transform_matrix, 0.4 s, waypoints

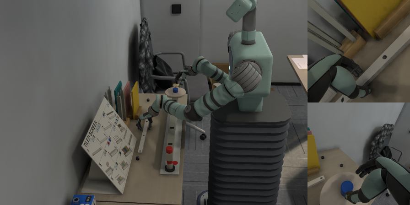R 349 -291 176, 48 22 -85, 42 -91 0, 46, tips 13 10 104, 18 68 105, 3 69 105. L 524 -53 15, 0 1 -100, -100 1 0, 34, tips 13 -16 104, 17 -63 106, 3 -63 105. Base. Camera 252 1640 1146, 11 -86 -49, -99 -10 -4
right matrix: 0.772 0.416 0.481 0.349 0.351 -0.909 0.224 -0.291 0.530 -0.004 -0.848 0.176; gripper: 0.046; thumb: 0.013 0.010 0.104; index: 0.018 0.068 0.105; middle: 0.003 0.069 0.105
left matrix: -0.005 -1.000 0.003 0.524 -1.000 0.005 0.010 -0.053 -0.010 -0.003 -1.000 0.015; gripper: 0.034; thumb: 0.013 -0.016 0.104; index: 0.017 -0.063 0.106; middle: 0.003 -0.063 0.105
base: 0.000 0.000 0.000

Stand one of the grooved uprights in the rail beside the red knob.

right matrix: 0.772 0.416 0.481 0.349 0.352 -0.909 0.223 -0.291 0.530 -0.003 -0.848 0.176
left matrix: -0.006 -1.000 0.002 0.524 -1.000 0.006 0.006 -0.054 -0.006 -0.002 -1.000 0.015; gripper: 0.022; thumb: 0.013 -0.024 0.105; index: 0.017 -0.056 0.106; middle: 0.003 -0.057 0.106
